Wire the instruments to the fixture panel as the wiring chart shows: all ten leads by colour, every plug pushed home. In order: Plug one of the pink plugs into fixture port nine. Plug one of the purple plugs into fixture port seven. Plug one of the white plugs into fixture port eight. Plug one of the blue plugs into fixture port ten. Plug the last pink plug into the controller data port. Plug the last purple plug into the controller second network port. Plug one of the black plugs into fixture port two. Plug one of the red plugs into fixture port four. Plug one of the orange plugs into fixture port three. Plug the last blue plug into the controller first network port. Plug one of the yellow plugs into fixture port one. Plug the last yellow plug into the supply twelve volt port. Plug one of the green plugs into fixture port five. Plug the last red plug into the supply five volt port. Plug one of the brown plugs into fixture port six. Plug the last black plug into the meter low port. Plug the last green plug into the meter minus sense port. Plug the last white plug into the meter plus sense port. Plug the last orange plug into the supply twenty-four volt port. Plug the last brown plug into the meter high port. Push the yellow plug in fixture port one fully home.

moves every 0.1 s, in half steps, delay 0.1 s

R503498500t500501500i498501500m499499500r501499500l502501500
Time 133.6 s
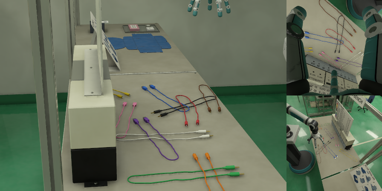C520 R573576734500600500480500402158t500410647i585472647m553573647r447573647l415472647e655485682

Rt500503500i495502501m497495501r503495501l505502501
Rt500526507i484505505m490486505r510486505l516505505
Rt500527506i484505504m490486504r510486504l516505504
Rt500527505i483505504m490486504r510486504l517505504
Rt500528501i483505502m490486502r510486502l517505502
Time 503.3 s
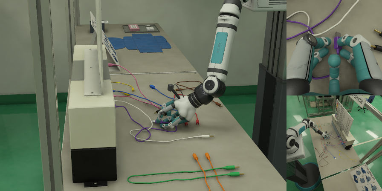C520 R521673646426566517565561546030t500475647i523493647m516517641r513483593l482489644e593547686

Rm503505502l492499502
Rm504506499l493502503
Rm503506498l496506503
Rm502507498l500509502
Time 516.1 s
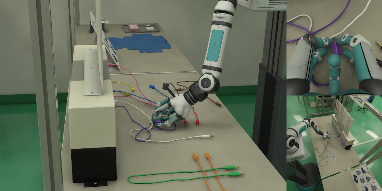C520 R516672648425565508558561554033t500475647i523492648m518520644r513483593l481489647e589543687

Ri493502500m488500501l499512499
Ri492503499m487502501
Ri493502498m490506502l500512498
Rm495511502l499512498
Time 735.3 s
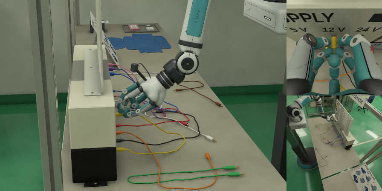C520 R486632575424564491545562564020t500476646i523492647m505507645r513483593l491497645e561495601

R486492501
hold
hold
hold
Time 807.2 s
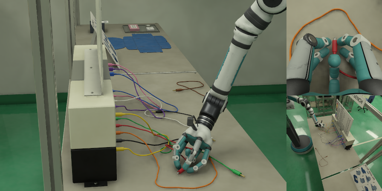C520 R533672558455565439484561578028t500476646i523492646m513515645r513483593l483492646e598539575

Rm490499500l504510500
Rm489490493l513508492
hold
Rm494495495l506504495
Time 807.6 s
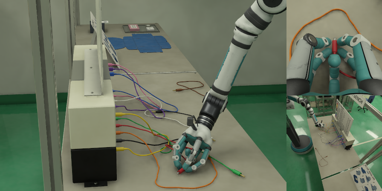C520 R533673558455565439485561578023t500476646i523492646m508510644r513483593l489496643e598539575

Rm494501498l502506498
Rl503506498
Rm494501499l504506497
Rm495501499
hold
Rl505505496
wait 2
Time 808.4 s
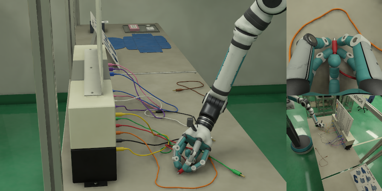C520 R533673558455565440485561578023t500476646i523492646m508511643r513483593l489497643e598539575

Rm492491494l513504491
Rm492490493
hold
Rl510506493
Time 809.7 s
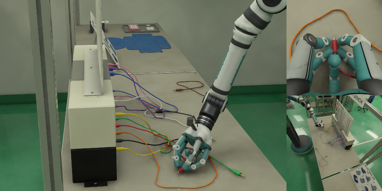C520 R533672558455566440485561578023t500476646i523492646m509509643r513483593l491495641e598538575

R501462499
R501462499
R503468500
R503478500
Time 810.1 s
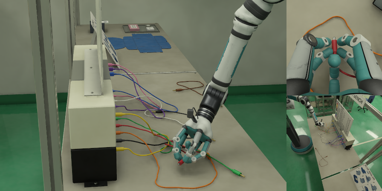C520 R533664558455566440485561578023t500476646i523492646m509509643r513483593l491495641e597528575

R501488499
hold
hold
hold
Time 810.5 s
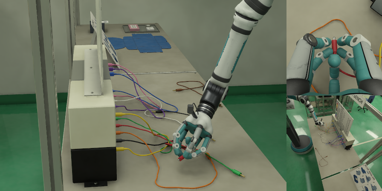C520 R533662558455566440485561578023t500476646i523492646m509509643r513483593l491495641e597527575

R496488499500504500500
R489476498500510500500
R479460497500518500500
R467444497499524501500
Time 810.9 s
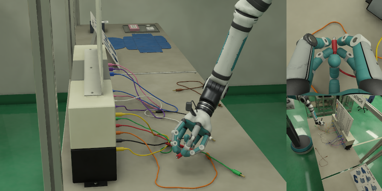C520 R531658558452566442489561578023t500476646i523492646m509509643r513483593l491495641e597525574

R456428495499530501500
R450420492500534500500
R447420492501538501500
R445426495501540501500
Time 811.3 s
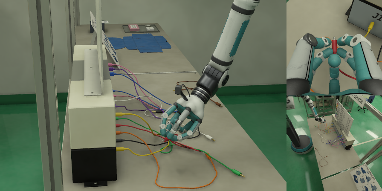C520 R520643557439565455507561579023t500476646i523492646m509509643r513483593l491495641e596511569

R442434498500544500500
R439442498500548497500
R439458498501546499500
R441474499501542499500
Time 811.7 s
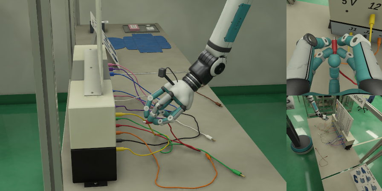C520 R505629557427566480537561570023t500476646i523492646m509509643r513483593l491495641e594497556

R445492501501534499500
R452506499501522499500
R463518499501512499500
R472518498
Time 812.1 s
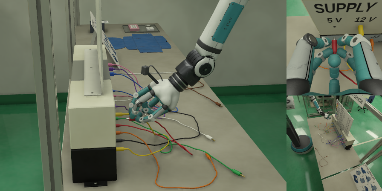C520 R494630557426567494550560563023t500476646i523492646m509509643r513483593l491495641e591500550

R483512498
R490504499
hold
R500498500
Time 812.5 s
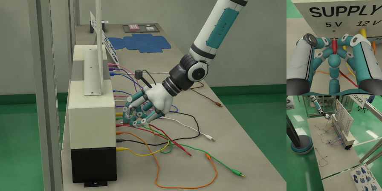C520 R491632557426567494550560563023t500476646i523492646m509509643r513483593l491495641e590503549

hold
hold
R500498500500498500500
R496500502500496500500
R492500500501494499500
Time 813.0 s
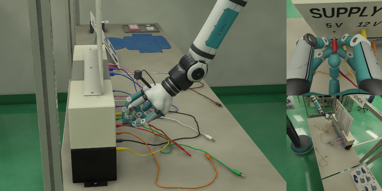C520 R490632557426567494549560563023t500476646i523492646m509509643r513483593l491495641e590503549

R489498500500494497500
R489498500499496499500
R492498500500498500500
R493498499
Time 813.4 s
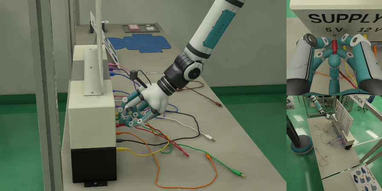C520 R487633557428568491548559565023t500476646i523492646m509509643r513483593l491495641e590506550

R496498499
hold
R500496500
hold
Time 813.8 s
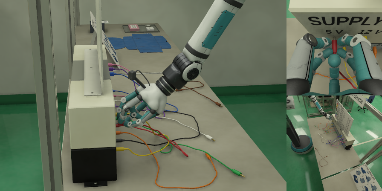C520 R487633557428568491548559565023t500476646i523492646m508510643r513483593l491495641e590506550

hold
R499496499
R496496499
hold
hold
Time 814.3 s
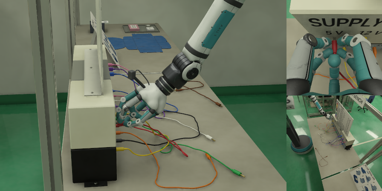C520 R486632557428568491548559565023t500476646i523492646m508510643r513483593l491496641e590506549

hold
R496496499500500503500
R494496497499500504500
R494496497499500507500
R493496499499500507500
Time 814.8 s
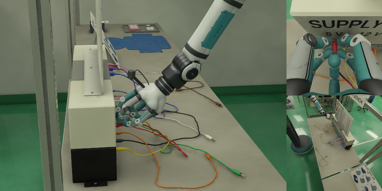C520 R486632557427567491547560565023t500476646i523492646m507511643r513483593l491497641e590507549

hold
hold
R496496499
hold
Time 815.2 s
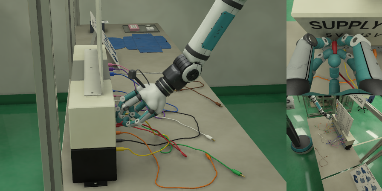C520 R485632557425565491546561565023t500476646i523492646m507512643r513483593l490497641e589507550

hold
R496496499
R494494497
hold
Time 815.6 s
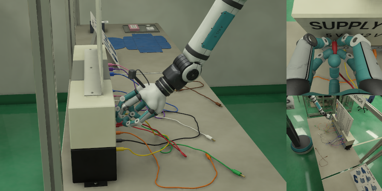C520 R485631557425565491546561565023t500476646i523492646m507512643r513483593l490497641e589507549

hold
hold
Rm504505500l493498500
hold
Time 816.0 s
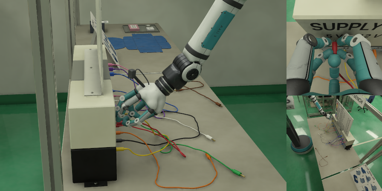C520 R485631556425565491546561565023t500476646i523492646m507512643r513483593l490497641e589507549

Rm505505500
Rt500498501i501500501m504505499l493497500
Ri502499502m503504500l492497501
Ri503498503l494498501
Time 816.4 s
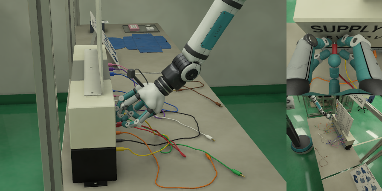C520 R484631556425565491545562565028t500477646i522493646m512518642r513483593l482494640e589507549

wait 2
Ri502499500
Ri503499499m499500500
Ri504498498
Ri505497499
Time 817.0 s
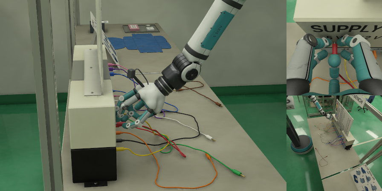C520 R484631556425565491545562565029t500477646i523493645m512520642r513483593l478493641e589507549

Ri504497501
R506500503i503498503
R510502504
R516504504i498501501
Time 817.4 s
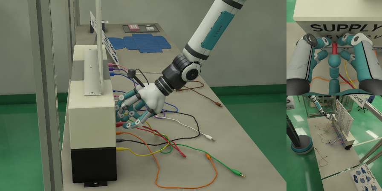C520 R485631557425565491545562565030t500475647i526491647m512520642r513483593l478493641e590507550

R519506504i496503500
R519504504500500503500i497502500m500498502l503501502
R514502502m499496502l505502501
R507500501500500500500m498496501l506502501
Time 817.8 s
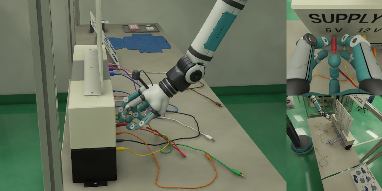C520 R488633557424564491544562565030t500475647i523493647m512518644r513483593l480494643e590506550

Rm499498502l503501502
R503498500m500500502
Rm501500502l499499503
Rl498499502
hold
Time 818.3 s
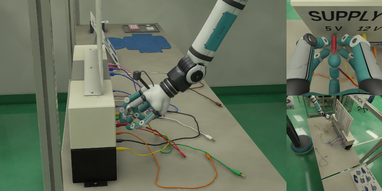C520 R488633557424565491545562565029t500475647i523493647m512517647r513483593l481494646e590506550

Rm495493499l508503499
Rm494492498
Rm494492497l509503498
Rm493491495l511503495
Rm493491495l511503495
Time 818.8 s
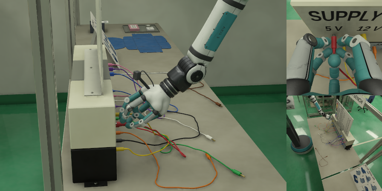C520 R488633557424565491545562565021t500475647i523493647m506508644r513483593l490497645e590506550

Rm493491495l511504494
Rm493491494l512504493
Rl511505493
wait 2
R497494500m492492494
R494490500
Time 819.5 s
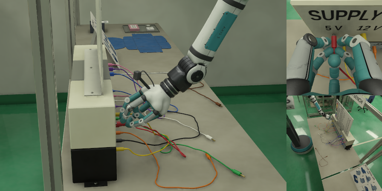C520 R489633557424565491545562565020t500475647i523493647m506506644r513483593l492496644e590506550

R490488499
R489490498
R486492498
R484492496
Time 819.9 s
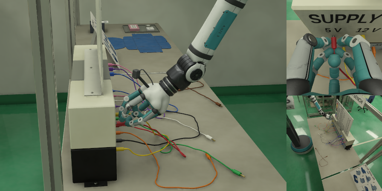C520 R488631557425565491545562565021t500475647i523493647m505508645r513483593l491498644e590506550

hold
hold
hold
R487494496
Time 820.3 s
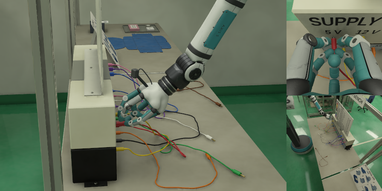C520 R487631557425565491545561565021t500475647i523493647m504508645r513483593l491500644e590506550

R483494495
R480492495m494489493
R481494494
hold
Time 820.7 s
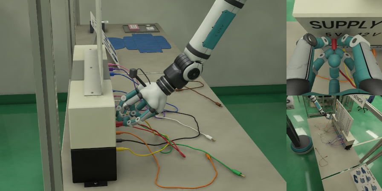C520 R486631557425565491546561565021t500475647i523493647m504509645r513483593l490500645e590506550

R487496496
R491498497
R496500499
R496500499
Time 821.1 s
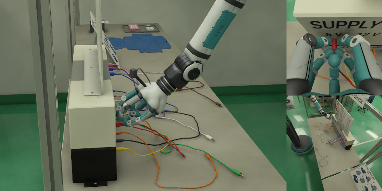C520 R486631557425565491545561565021t500475647i523493647m504508645r513483593l491499645e590506550

hold
hold
Rm503504500l495498500
Rm504506501l493498501
Rm504506500l493498500
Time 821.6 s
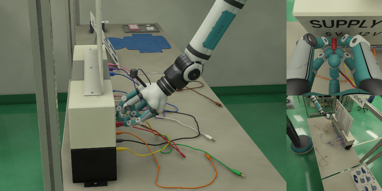C520 R486631557424565491545562565022t500475647i523493647m505509644r513483593l489498644e590506550

Rm505505500l493498500
Rm506505500l493498500
Rm505505500l494498500
Rm502503501l498498501
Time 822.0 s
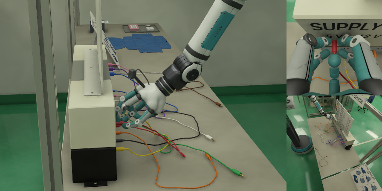C520 R485631556424565491545562565028t500475647i523493647m512516644r513483593l480495644e590507550

Rm500501502l500499502
R503498500m499499502l501499502
hold
hold
R506492500l501500500
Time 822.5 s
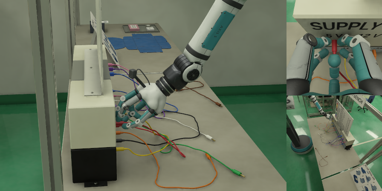C520 R485631557424565491545562565028t500475647i523493647m512517647r513483593l480494646e590507550

R513486501
R524476503
R537470507
R552468518501500499500
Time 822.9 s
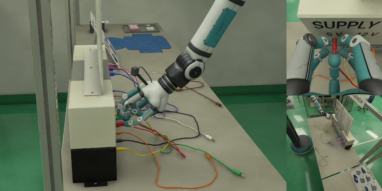C520 R489628557424564491545562565028t500475647i523493647m512516647r513483593l480494646e591500550

R566474531503500500500
R578484548503498503500
R586498560504496504500
R589508572504496504500
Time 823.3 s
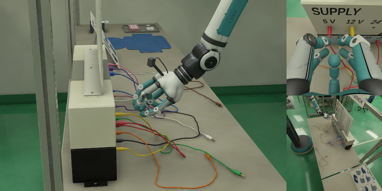C520 R504623565424564492544561566028t500475647i523493647m512516647r513483593l481494646e597492558

R592514577504496504500
R596518578504496504500
R598520577504496504500
R596520576
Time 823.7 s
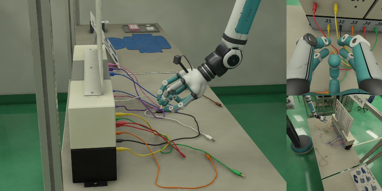C520 R524627582422562492540560570028t500475647i523493647m512516647r513483593l481494646e604492573

R595520577503498500500
R595520577503496500500
R592520577501496501500
R591522579500496500500
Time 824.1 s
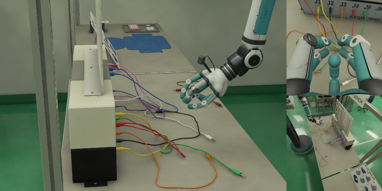C520 R544631599421561491537559572028t500475647i523493647m512516647r513483593l481494646e615495589

R591522582501496499500
R591524582500496497500
R589522580500496497500
R589524580498496496500
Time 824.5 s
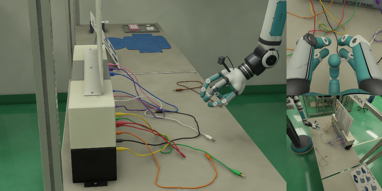C520 R563637617422562488536558573028t500475647i523493647m512516647r513483593l481494646e629501603

R588524582497496497500
R588524582497496497500
R588524582498496496500
R588526579497496494500
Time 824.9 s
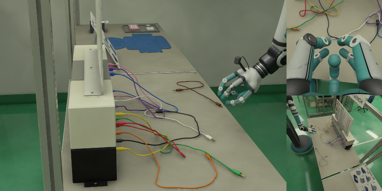C520 R580642633424563485534559573028t500475647i523493647m512516647r513483593l481494646e641507610

R588526576494498495500
R580524566494498495500
R570520554496498496500
R550514538498498496500
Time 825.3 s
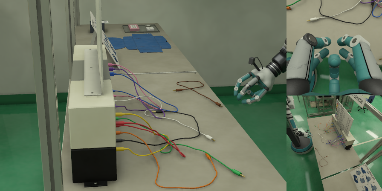C520 R600648652426565480535561571028t500475647i523493647m512516647r513483593l481494646e657519617

R531508523
R513502509
R504500501500500500500
hold
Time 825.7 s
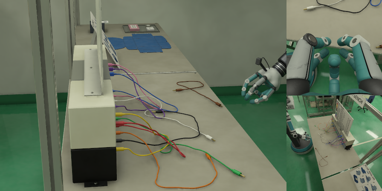C520 R607650656427566480535561571028t500475647i523493647m512516647r513483593l481494646e660521618

hold
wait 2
R498500496
hold
R497498497
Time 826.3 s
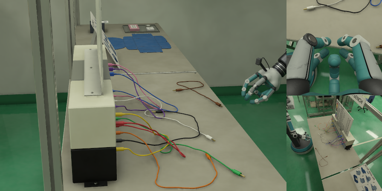C520 R606650656427566479535561571028t500475647i523493647m512516647r513483593l481494646e660521618

hold
hold
hold
B502495500
B505488500
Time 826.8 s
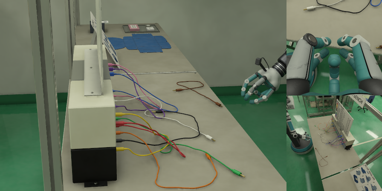C520 R606650656427566479535561571028t500475647i523493647m512516647r513483593l481494646e660521618

B508479500
R499502501 B511470500
B515462500
B518455500
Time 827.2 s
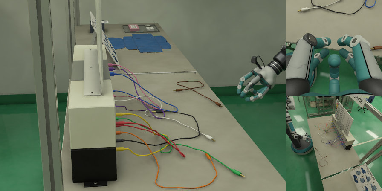C520 R601650666427566480535561571028t500475647i523493647m512516647r513483593l481494646e653521630

B520449500
B521444500
B523440500
B524437500
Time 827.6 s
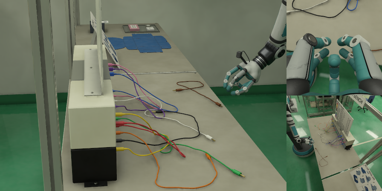C520 R591650684427566480535561571028t500475647i523493647m512516647r513483593l481494646e645521646

B524436500
B524436500
B524437500
B524439500
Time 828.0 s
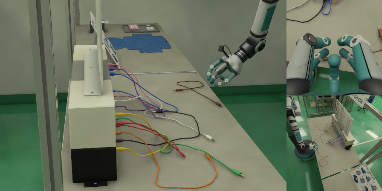C520 R575650714427566479535561571028t500475647i523493647m512516647r513483593l481494646e627521679

B522443500
B520448500
B518454500
B516460499
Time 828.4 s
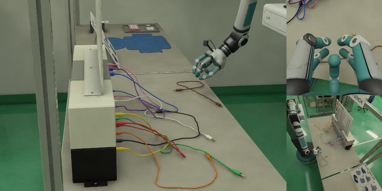C520 R563650737428566479535561571028t500475647i523493647m512516647r513483593l481494646e616521701

B512468499
B509476500
B506485501
B503493500
